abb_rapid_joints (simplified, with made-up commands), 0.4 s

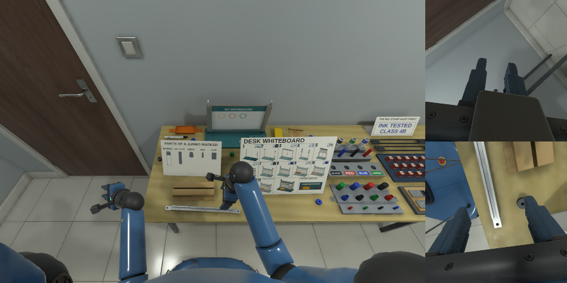R joints -22 -1 117 11 -110 120, 391 -48 134, 2 20 -98, 100 -7 1, 75. L joints 14 -15 109 -52 -57 -68, 420 454 130, 40 78 -48, -75 -2 -66, 28. Torso joints 698. Base. Head 0 52. Camera 105 0 868, 62 0 -78, 0 -100 0
T_ROB_R: MoveAbsJ [-21.9,-1.4,117.1,10.9,-109.9,120.2], v10, fine, tool0;
T_ROB_R: g_MoveTo 74.8;
T_ROB_L: MoveAbsJ [14.2,-15.2,109.2,-52.0,-57.1,-68.0], v10, fine, tool0;
T_ROB_L: g_MoveTo 27.7;
Set_torso [698.2];
Set_base [0.0,0.0,0.0];
Set_head [-0.1,51.6];

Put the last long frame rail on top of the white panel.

T_ROB_R: MoveAbsJ [-22.1,-2.9,118.2,11.3,-109.8,119.6], v30, fine, tool0;
T_ROB_L: MoveAbsJ [14.2,-15.3,109.2,-52.0,-57.1,-68.0], v10, fine, tool0;
Set_base [0.0,-0.1,0.0];
Set_head [0.0,51.7];
